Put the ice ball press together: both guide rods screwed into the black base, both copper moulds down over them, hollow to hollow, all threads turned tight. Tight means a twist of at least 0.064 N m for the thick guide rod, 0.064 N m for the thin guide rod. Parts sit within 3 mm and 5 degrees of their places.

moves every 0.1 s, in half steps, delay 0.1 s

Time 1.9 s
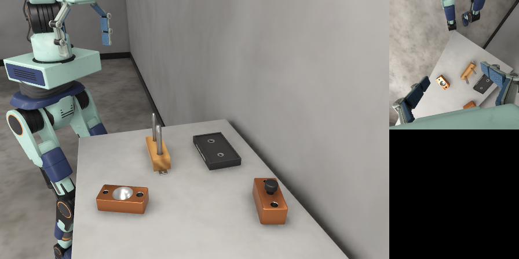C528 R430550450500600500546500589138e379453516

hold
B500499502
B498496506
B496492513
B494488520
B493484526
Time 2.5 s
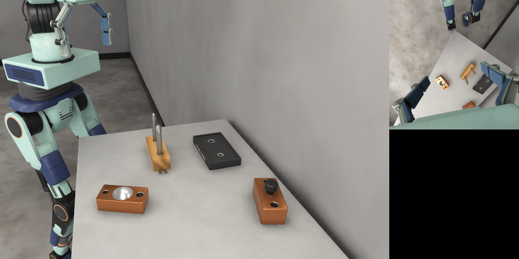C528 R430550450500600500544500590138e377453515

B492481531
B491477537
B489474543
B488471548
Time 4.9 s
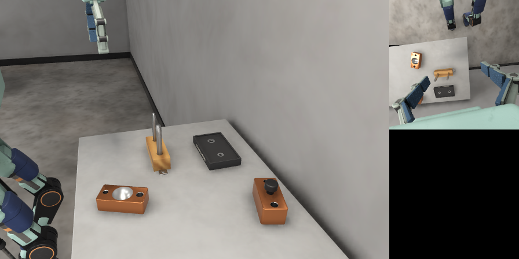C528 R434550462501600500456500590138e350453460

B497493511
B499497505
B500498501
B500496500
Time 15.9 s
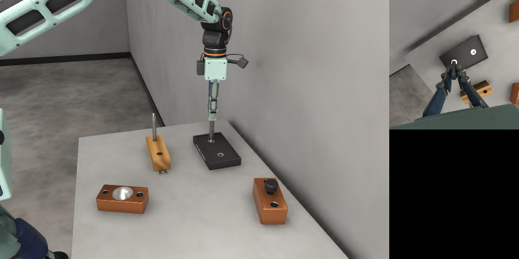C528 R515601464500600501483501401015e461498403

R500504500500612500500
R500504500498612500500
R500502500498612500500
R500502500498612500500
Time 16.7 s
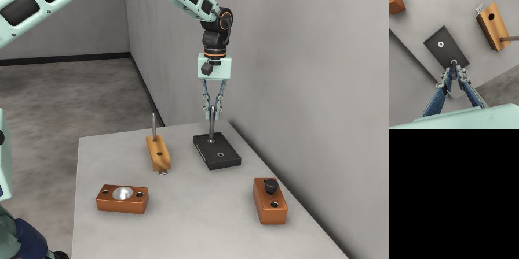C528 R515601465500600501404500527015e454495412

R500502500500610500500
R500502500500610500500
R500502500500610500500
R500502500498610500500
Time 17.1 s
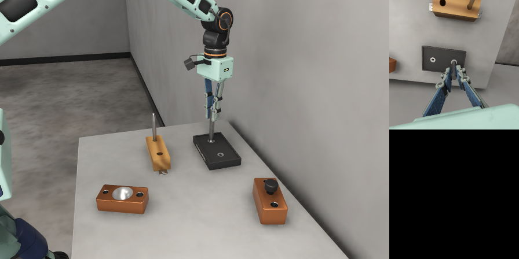C528 R515601465500600501454499589015e451494417

R500502500498612500500
R500502500500610500500
R500502500500610498500
R500502500498610500500
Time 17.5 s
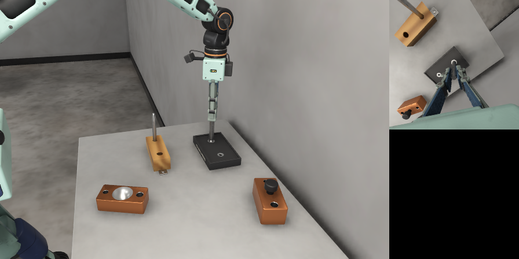C528 R515601465500600501535499594015e447494422

R500502500500612500500
R500502500500610500500
R500502500498610500500
R500502500498612500500
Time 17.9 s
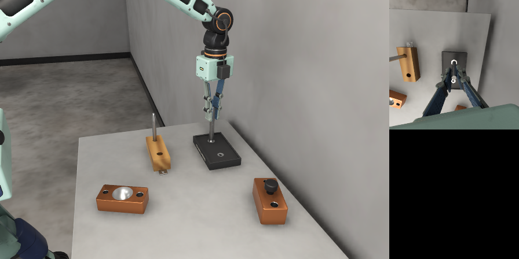C528 R515601465500600501593500538015e444495427

R500502500500612498500
R500502500500610498500
R502502500500610500500
R502502500498610500500
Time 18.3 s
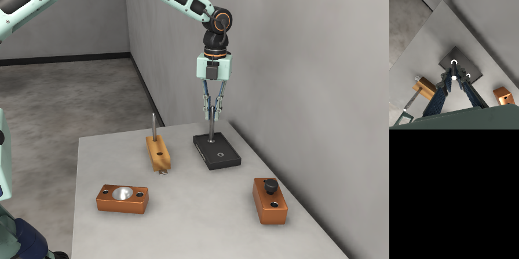C528 R515601465500600501590501457015e441497432

R502502500498600500500
R502502500500584498500
R502500500500550498500
hold
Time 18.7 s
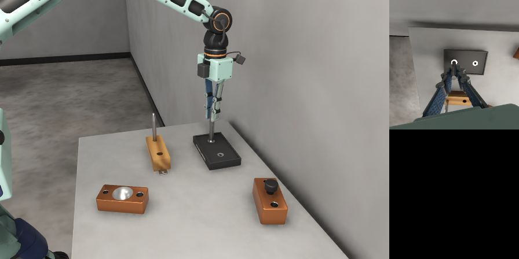C528 R515602465500600501551501414015e438499435

hold
hold
R502502500500500500513
hold
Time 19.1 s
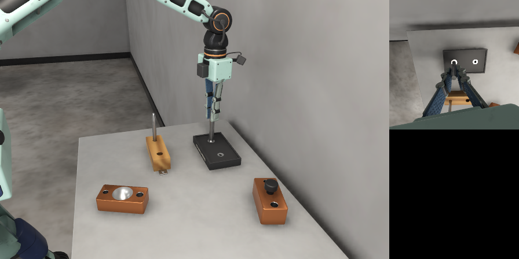C528 R515602465500600501550501413017e439499435

hold
hold
R498500500500480500500
R500500500500448500500
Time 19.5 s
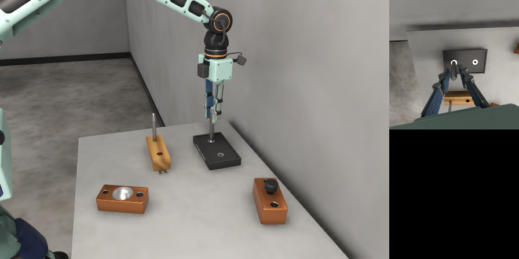C528 R515602465500600501554501416029e439499435

R500500500500420500500
R500500500500400500500
R500500500500392500500
R500498500500390500500
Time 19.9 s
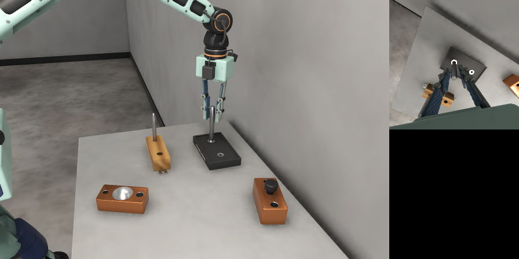C528 R515602465500600500596500471029e441497431

R500498500500390500500
R500500500500390500500
R500500500500390500500
R500500500500390500500
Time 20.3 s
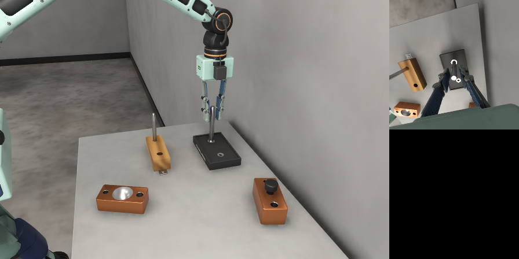C528 R515602465500600500587500550029e444495427

R500500500500388500500
R500500500500390500500
R500500500500390502500
R500500500500390502500
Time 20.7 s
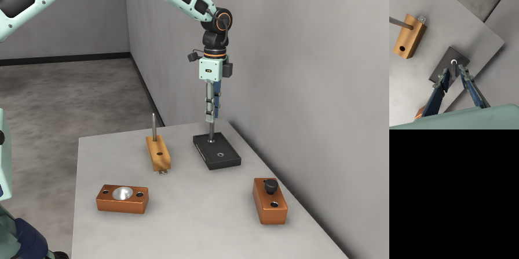C528 R515601465500600500521500598029e448494422

R500500500500390500500
R500500500500390500500
R500500500500390500500
R500500500500388500500
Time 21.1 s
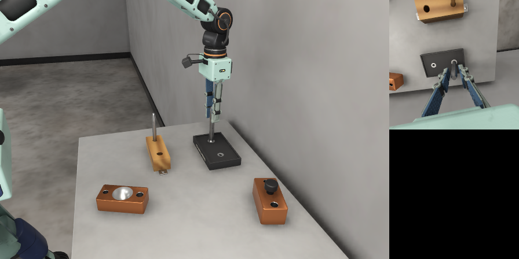C528 R515601465501600500443500582029e451494417

R498500500500388500500
R500500500500390500500
R500500500500390502500
R500500500500390502500
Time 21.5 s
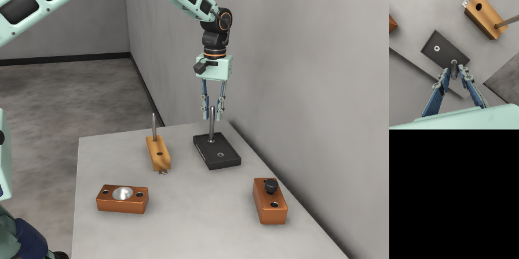C528 R515601465500600501401500512029e455495412

R500500500500390500500
R500500500500390498500
R500500500500390500500
R500500500500390500500
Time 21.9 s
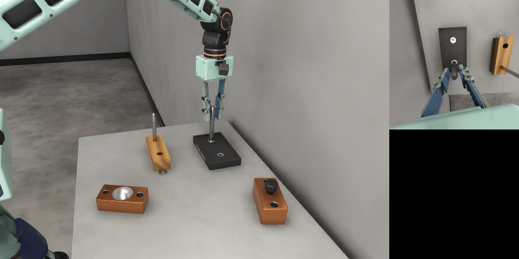C528 R515601465500600500424501435029e458496407

R500500500500390500500
R500500500500388500500
R500500500500390500500
R500502500500390500500
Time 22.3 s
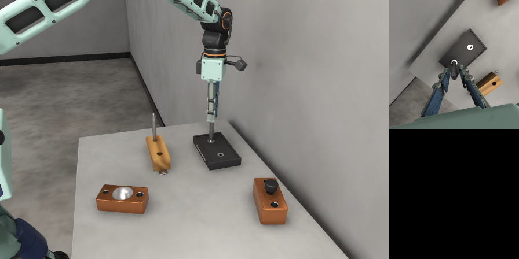C528 R515601465500600500496500400029e461499403

R500500500500394500500
R500500502500406500500
R500500500500432500500
R500500500500470500500
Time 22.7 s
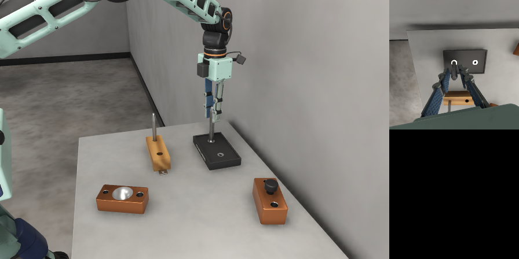C528 R515601465501600500559500420029e464501400

R500500500
hold
R500500500500500500472
hold
hold
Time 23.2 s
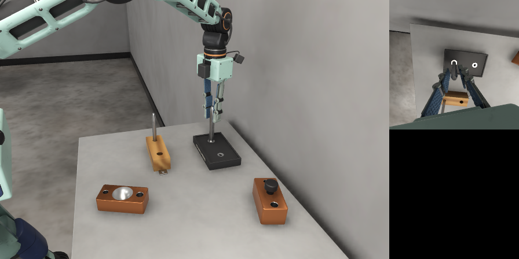C528 R515601464501600500562500422021e464501399

hold
hold
hold
R500500500500518500500
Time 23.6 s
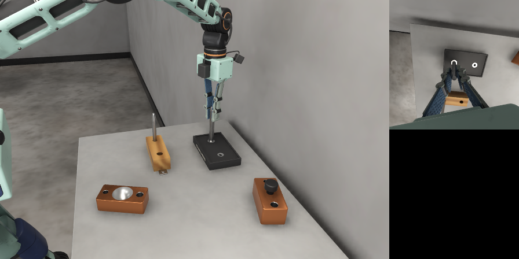C528 R515601465501600500562500422015e464501399

R500500500500552500500
R500500500500582500500e494494509
R500500500500600500500
R500500500500606500500
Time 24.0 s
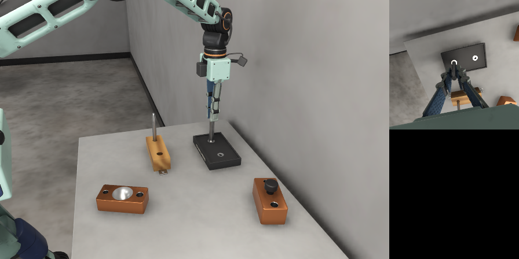C528 R515601464500600500513500401015e462500401

R500500500500610500500
R498500502500612500500
R498500502500610500500
R498500502500610500500
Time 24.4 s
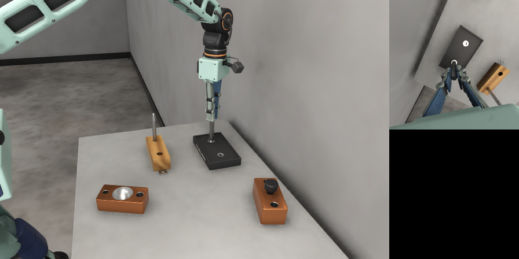C528 R515601464500600501436501423015e459497406

R500500502500612500500
R500502502500612500500
R500502502500612500500
R500502502498610500500
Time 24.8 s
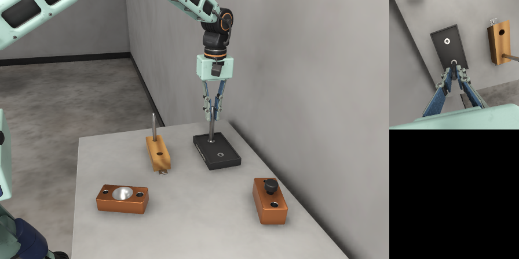C528 R515602464500600501400500496015e456495410

R500502502498610500500
R500502502500612500500
R500502502500612498500
R500502502500612498500
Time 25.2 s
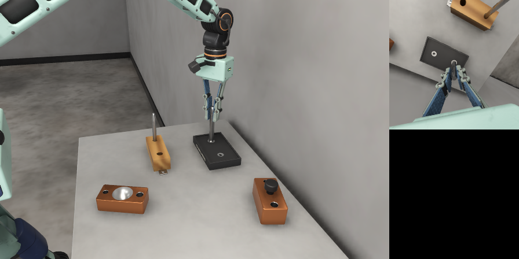C528 R515602465500600501430500571015e452494416

R500502502500610500500
R500502502500612500500
R500502502500612500500
R500502502500612500500
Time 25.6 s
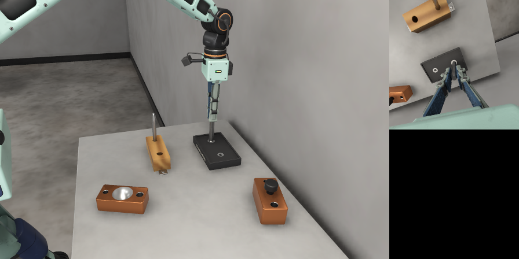C528 R515602465500600501505499600015e449494421

R500502502500610500500
R500502502500610498500
R500502500498612498500
R500502500500612500500
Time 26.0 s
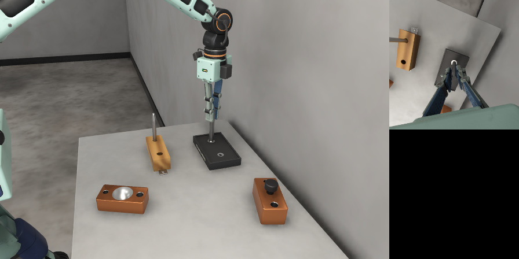C528 R515602465500600500577499563015e445495426

R500502500500610500500
R500502500500610500500
R500502500500610500500
R500502500498612500500
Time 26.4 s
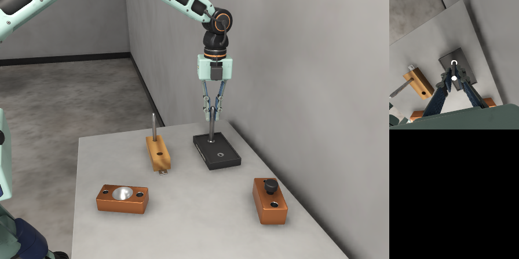C528 R515602465500600501599500487015e442497430

R500502500498612500500
R500502500500604500500
R498502500500594500500
R498502500498566500500
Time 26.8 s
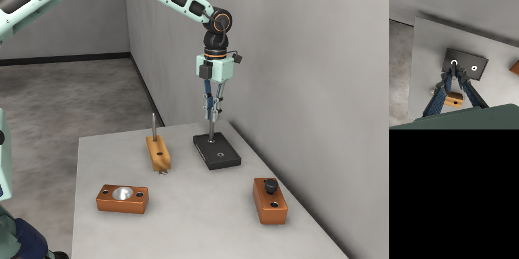C528 R515602465500600501561501421015e439499435

R498502500498532500500
hold
hold
R498502500500498500513
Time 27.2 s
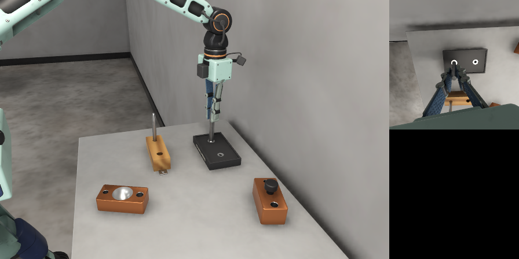C528 R515602465500600500549500413015e438500436

hold
hold
R502498500
R502498500500494500500
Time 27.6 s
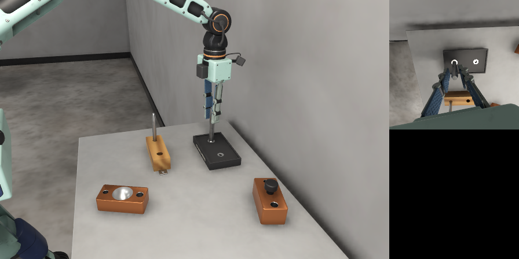C528 R515602465500600500550500413029e438499436

R502500500500466500500
R500500500500432500500
R500500500500408500500
R500500500500396500500
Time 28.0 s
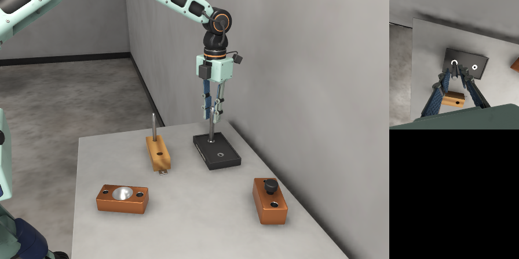C528 R515602465500600500582500443029e440498433

R500500500500390500500
R502500500500390500500
R500498500500390500500
R500498500500390500500
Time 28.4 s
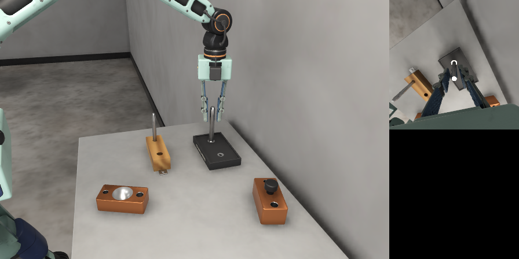C528 R515602465500600500598499521029e443496429

R500500498500390500500
R500500500500388502500
R500500500500390502500
R500500500500388500500
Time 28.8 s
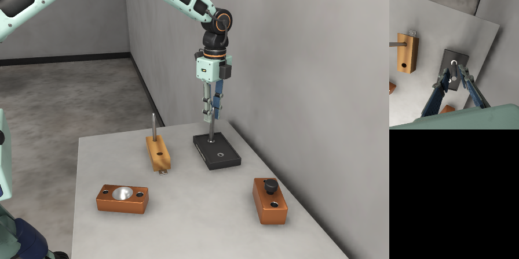C528 R515602465500600500550500586029e447495424

R500500500500390500500
R500500500500390500500
R500500500500390500500
R500500500500390500500
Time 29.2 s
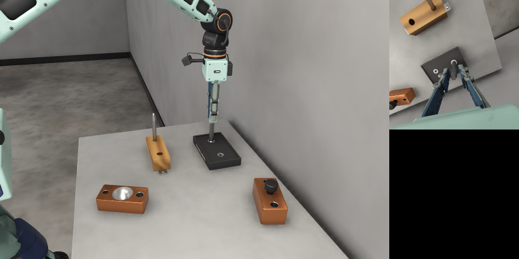C528 R515602465501600500470500596029e450494419

R500500500500390500500
R500500500500388500500
R500500500500390502500
R500500500500390502500
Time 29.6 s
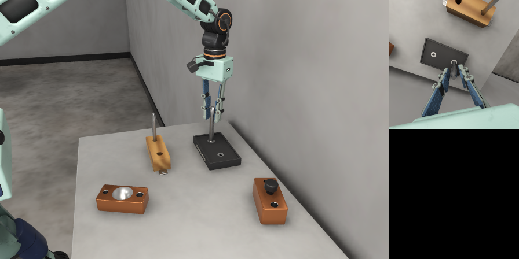C528 R515602465500600501410500543029e453495414

R500500500500390500500
R500500500500390498500
R500500500500390500500
R500500500500388500500
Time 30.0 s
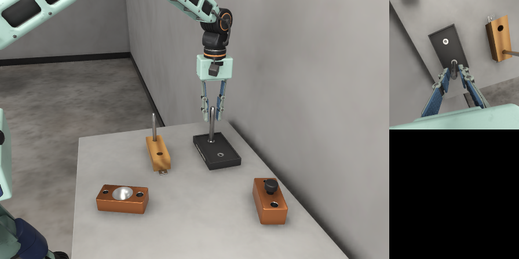C528 R515602465500600500407500462029e457496409

R502500500500388500500
R500500500500390500500
R500500500500390500500
R500500500500388500500
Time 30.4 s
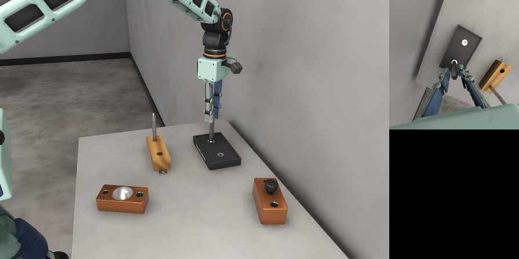C528 R515602465500600500465501406029e460498404

R500502500500390500500
R500502500500392500500
R500500500500400500500
R498500500500416500500
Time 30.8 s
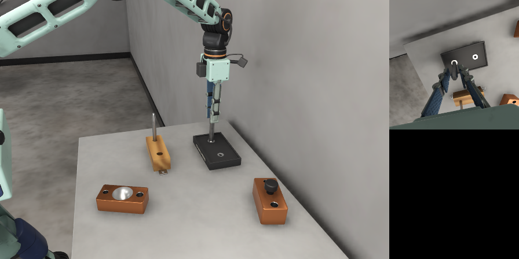C528 R515602465500600500543500410029e463501401

R498500500500452500500
R500500498500484500500
hold
R500500500500500500472
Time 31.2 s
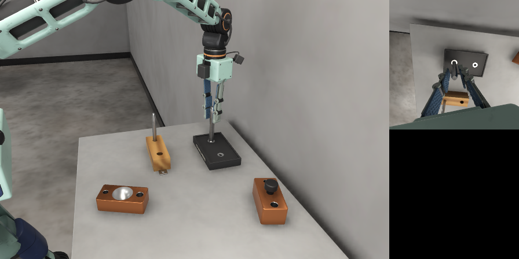C528 R515602464500600500562500421029e464501399

hold
hold
hold
hold
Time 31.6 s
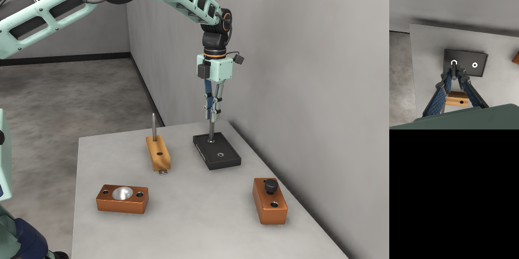C528 R515602464501600500562500421016e464501399

hold
R500500502500506500500
R500500500500534500500
R500500500500568500500e495494505
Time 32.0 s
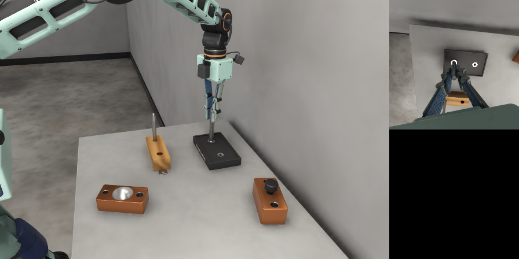C528 R515602464500600500553500415015e463501400

R500500500500592500500
R500500500500604500500
R500500502500610500500
R500500502500610500500
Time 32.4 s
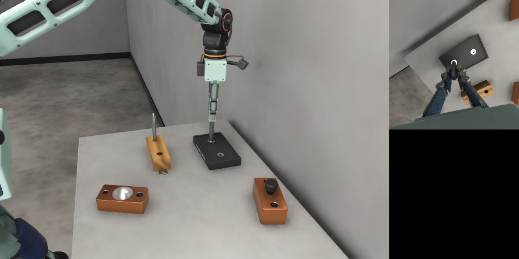C528 R515602464500600500481500402015e461499403

R500500502500612500500
R500500502500610500500
R500500502500610498500
R500500502500612498500
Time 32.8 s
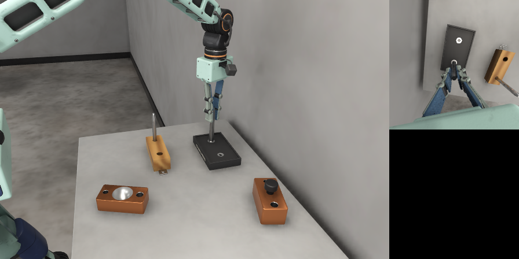C528 R515602465500600501415501448015e458496408

R500500502500610500500
R500500502500610500500
R500500502500610500500
R500500502500612500500
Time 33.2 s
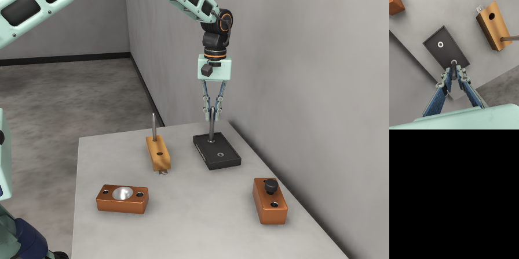C528 R515602465500600501404500527015e454495413

R500500502500612500500
R500500502500610500500
R500500502500610500500
R500500502500610500500
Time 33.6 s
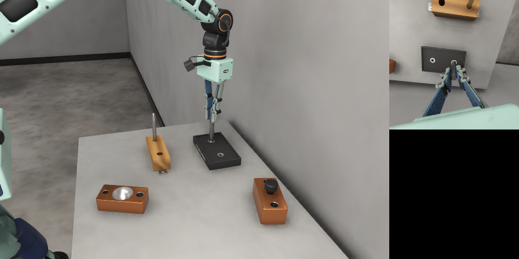C528 R515602465500600501456499590015e451494418

R500500502498610500500
R500500502500612500500
R498500500500610498500
R498500502500612498500
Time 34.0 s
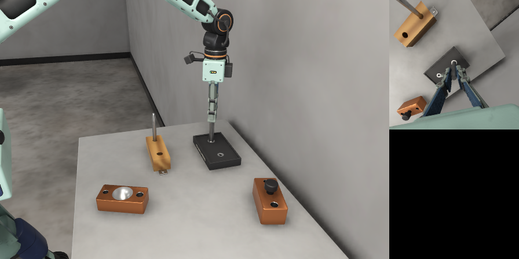C528 R515602465500600501536499593015e447494423

R500500502500610500500
R500500500500612500500
R500502500500612500500
R498502500500612500500
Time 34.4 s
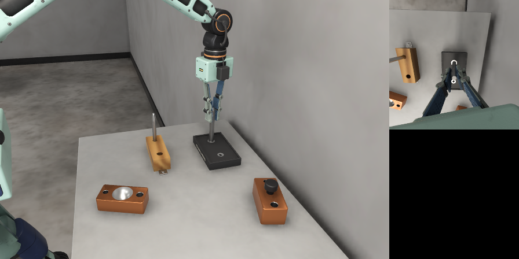C528 R515602465500600501593500536015e444496428

R498502502500610500500
R498502502498610500500
R498502502498610500500
R500502500500608500500
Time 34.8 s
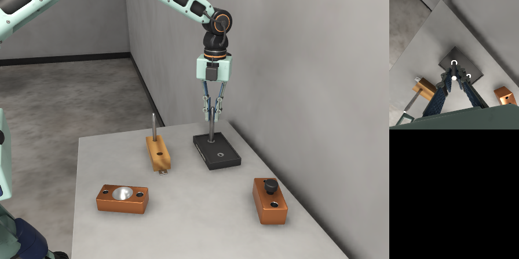C528 R515602465500600500590500456015e441498433

R498502500500598500500
R498502502500582500500
R498502502500550500500
hold
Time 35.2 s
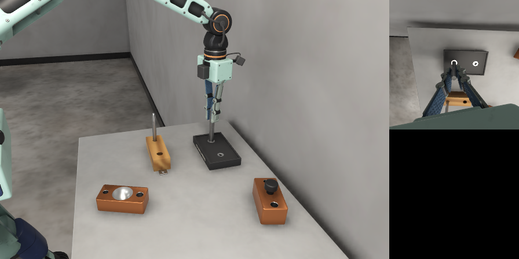C528 R515602465500600501550500413015e438500436

hold
hold
R500500500500498500513
hold
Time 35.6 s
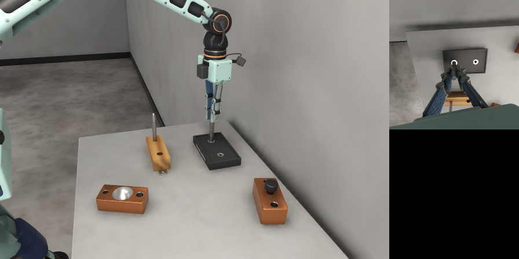C528 R515602465500600501549501413017e438500436

R500502500
hold
R500500500500482500500
R500500500500448500500
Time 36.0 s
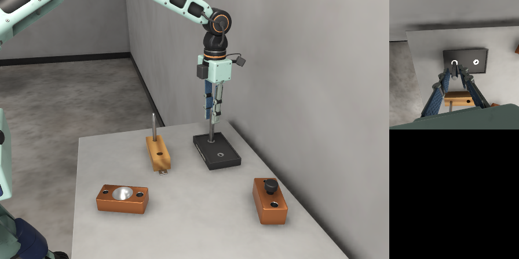C528 R515603465500600501553500415029e439499436

R500500500500418500500
R500500498500400500500
R502498498500392500500
R500500500500390500500
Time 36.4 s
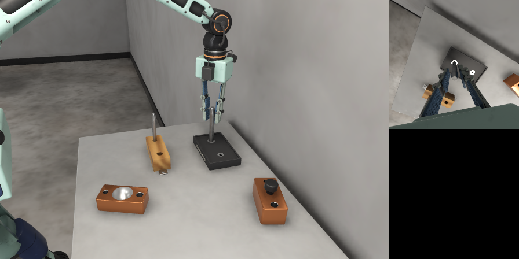C528 R515603465500600500595500469029e441497432

R500500502500390500500
R500498500500388500500
R500498500500388500500
R500500500500390500500
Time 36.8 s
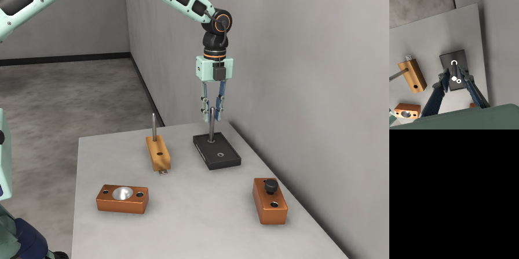C528 R515602465500600500587499550029e444495427

R500500500500390500500
R500500500500390500500
R500500500500388500500
R500500500500388500500
